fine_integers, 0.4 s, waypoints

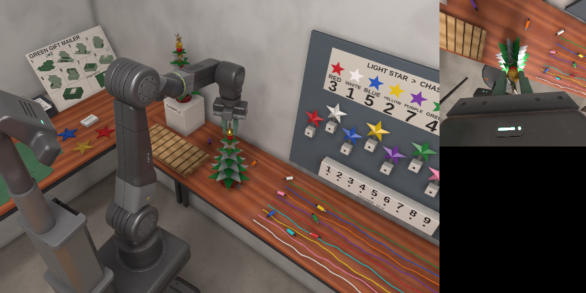R 495 -82 272, 0 0 -100, 29 -96 0, 26. Base. Camera -365 -581 1112, 62 39 -68, 53 -85 0
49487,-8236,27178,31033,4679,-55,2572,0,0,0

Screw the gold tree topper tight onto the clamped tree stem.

49498,-8183,27285,31037,4804,44,5572,-11,20,1
